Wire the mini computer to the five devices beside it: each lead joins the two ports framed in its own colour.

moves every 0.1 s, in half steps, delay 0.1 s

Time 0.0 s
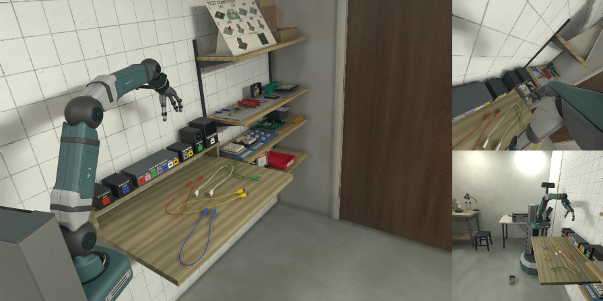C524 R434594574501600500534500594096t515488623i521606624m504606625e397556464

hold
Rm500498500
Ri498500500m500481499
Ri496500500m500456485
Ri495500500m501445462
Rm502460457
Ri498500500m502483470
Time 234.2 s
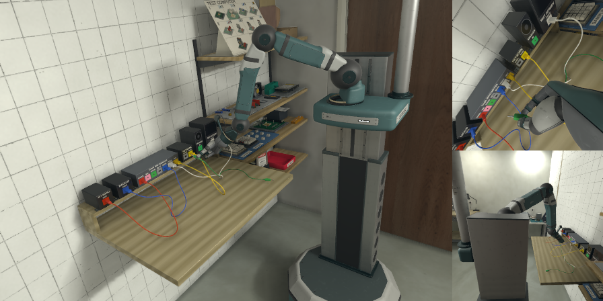C524 R447647571413527458493576564000t514536624i517556626m507545563e533532569

R396510472476516494500
R398518474474518493500
R402530478473522492500
R424548486473524492500
R450564499475526492500
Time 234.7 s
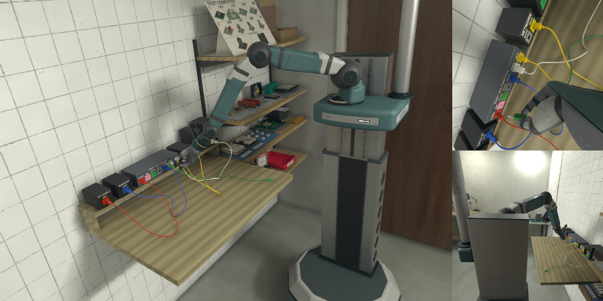C524 R422652565409524467507589546000t514536624i517556626m507545563e526550565

R467560511478524494500
R474544517483522495500
R476524521487516497500
R477508520491512498500t503510497i501490496
R484500515496508499500t502507498i500493498
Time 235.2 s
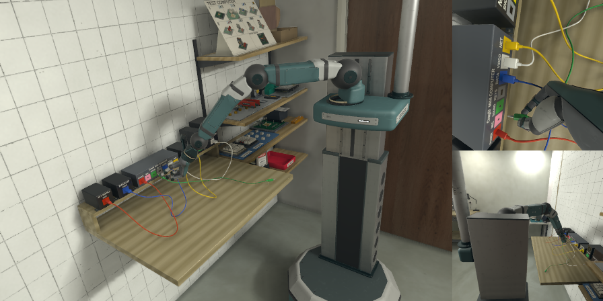C524 R413664569405524481519594528000t514536624i517556626m507545563e524566566

R491500508m500500501
hold
R499500501500500500500
hold
hold
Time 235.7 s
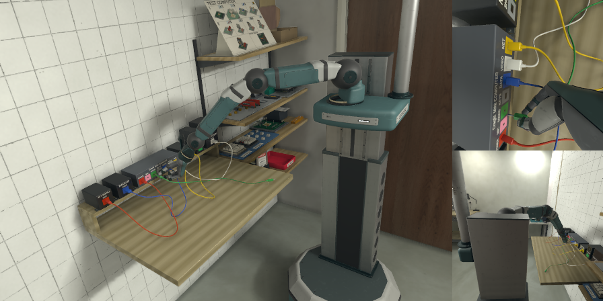C524 R411664570405525483520594526000t515535625i516557626m507545563e524568566

R500498503501498487500
R499498504503496476500
R498498506503496476500m500500501
R499498504502496483500
R500500503501498490500t500507498
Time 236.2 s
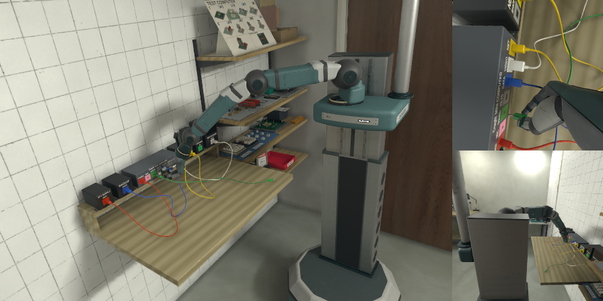C524 R411664571410540481534590529000t515535625i516557626m507545564e524571567

R501500501500500494500
R500500500500500497500
hold
hold
hold
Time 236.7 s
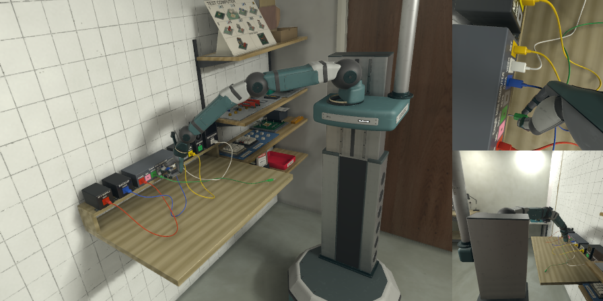C524 R411664571411542481536589529000t515535625i516557626m507545564e524572567

R497500503500500503500
R492500506500500506500
R489500509500502503500
R489498509
R492496506t501508498
R495496503
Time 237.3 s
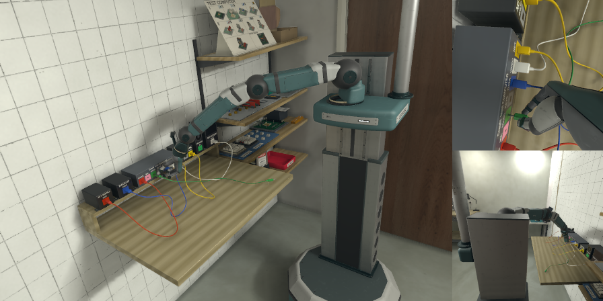C524 R409664573410540481534589529000t514535624i516557626m507545564e524575568

R496498502
R497498500
hold
hold
hold
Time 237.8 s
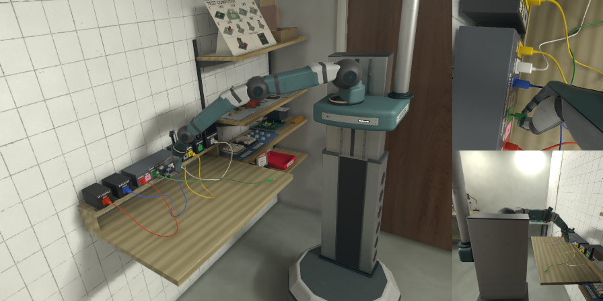C524 R408663573410540481534589529000t514536625i516557626m507545564e524576568

R499498499t502510497i502489496
Rt502515495i503484494
R497496500t502517494i503482493
R493496502m500500499
R488496508t502519493i503481492
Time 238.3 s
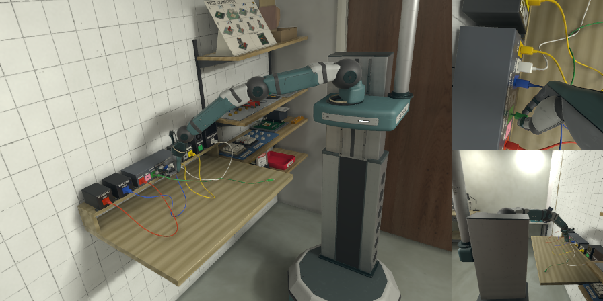C524 R408663573411541481535589529000t515536624i516556626m507545564e524577568

R481496512t502522491i504477490
R477498514499502501500t503525490i505474488m500500499
R482496514t505528488i506471486e520596504
R491494508500502503500t506530486i506467483e517564502
R496494504500500503500t507532484i507464480
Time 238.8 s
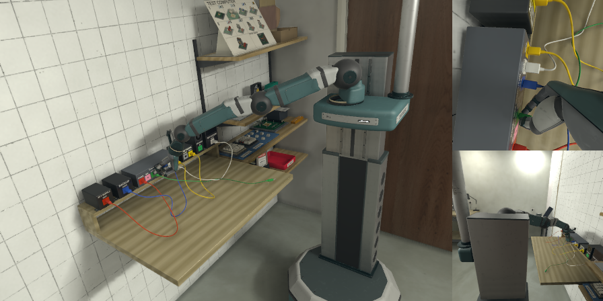C524 R405663576410541483535589528000t512539624i516558626m507545563e528594569

hold
hold
hold
R499498499t507529486i507467482m500500501e484454500
R505498497500500500500t505515494i503480491m500498503
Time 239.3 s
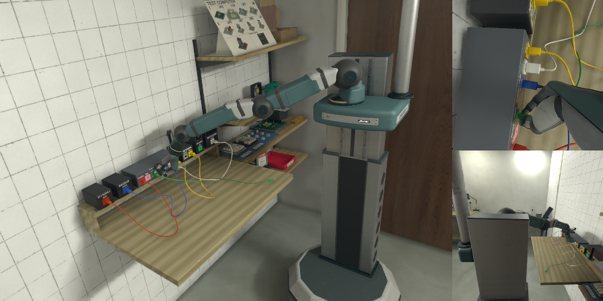C524 R404663576410541483535589528000t512539623i516558626m507545563e527592569

R507498498t504496500i500500498m500500506
Rt503490501i500507499m500499506
Rt503490501i500508500
Ri499507500m500500502
Rt500498500i499505500m500500502
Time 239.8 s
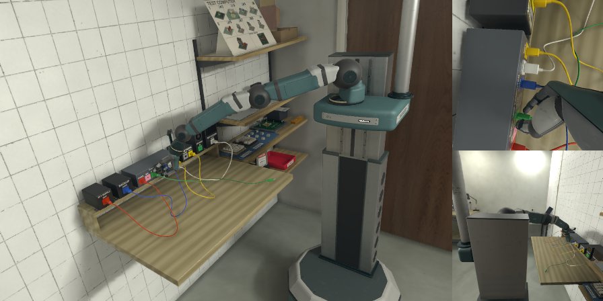C524 R405663576410541482535589528011t516528625i516565625m507543570e525584569

R504500501m500500502
R521492503m499500502
R539478505i499500500m499500502
R555456498503496500500i500499500m500500502
R565440490506488500500
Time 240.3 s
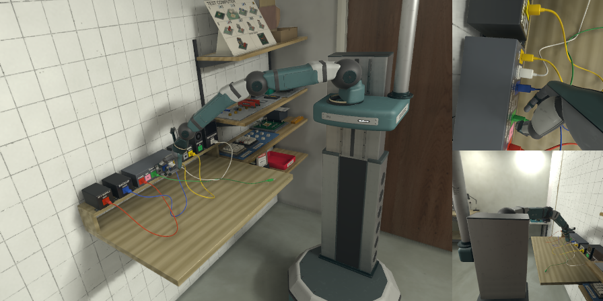C524 R412658576410540482534589529012t515529624i515567625m506543573e524563569

R566436483511480499500i501498500
R566440483515474498500i500498500
R566458492518470497500i500498500
R568476502520470499500
R567490509521470500500
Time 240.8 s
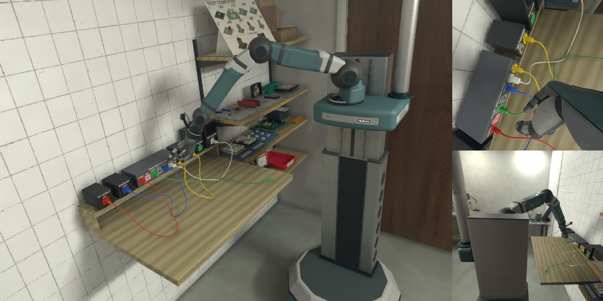C524 R431645573416544468525584548011t515529624i515565625m507543574e531536569

R567494512521470500500
R567496514521470500500
R566496516523470501500
R566498516523470501500
R566502516523470499500
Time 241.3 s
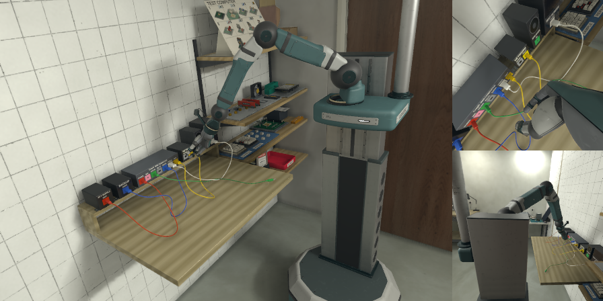C524 R449644577426551455507571570011t515529624i515565625m507543574e537525572

R568502517523472499500
R568502517524472500500
R566504519524472500500
R566506519524472500500
R568504517525472498500
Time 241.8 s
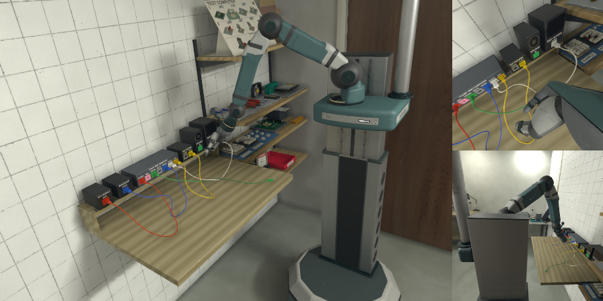C524 R468645582439562450487554583011t515529624i515565625m507543574e542519576

R568506517524472497500
R566508516524474497500
R566510516524474497500
R566510516527474497500
R567514514527474497500
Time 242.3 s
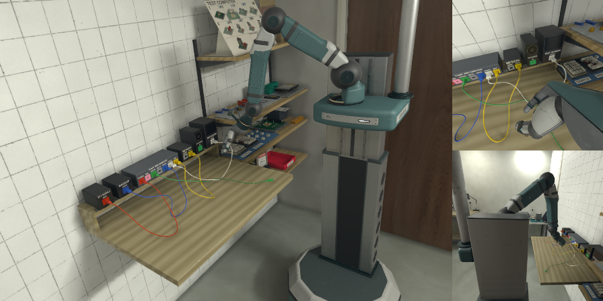C524 R487648586453575453466534588011t515529624i515565625m507543574e546515580

R567516514525474496500
R566520513525474496500
R564524512525474496500
R564528512527474494500
R563534510527474494500
